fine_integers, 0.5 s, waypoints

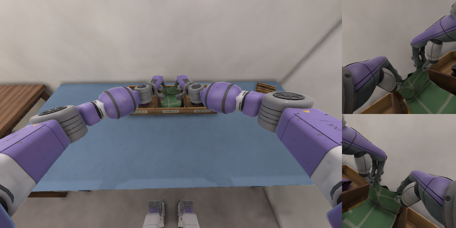R 672 -38 126, 46 24 -85, 84 18 50, 0, tips 16 43 123, 21 55 126, 4 52 123, -13 49 122. L 669 47 126, 46 -24 -85, -85 15 -50, 0, tips 13 -39 125, 21 -49 125, 4 -49 126, -12 -47 122. Base. Head 0 54. Camera 121 0 601, 59 0 -81, 0 -100 0
67241,-3777,12611,17372,22339,7237,0,1604,4292,12270,2106,5489,12569,376,5246,12347,-1255,4884,12171,66926,4738,12641,-17693,22091,-7231,0,1305,-3911,12490,2058,-4934,12528,447,-4926,12639,-1242,-4693,12187,0,0,0,-6,9426

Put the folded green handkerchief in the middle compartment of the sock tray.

64784,-4048,8957,17429,22170,7330,0,1679,5691,11693,1982,4232,12056,410,5071,12283,-1256,4926,12173,64050,4566,9032,-17416,22132,-7340,0,1701,-6239,11545,1969,-3686,12043,475,-4212,12239,-1242,-4777,12187,-8,2,0,-18,9422
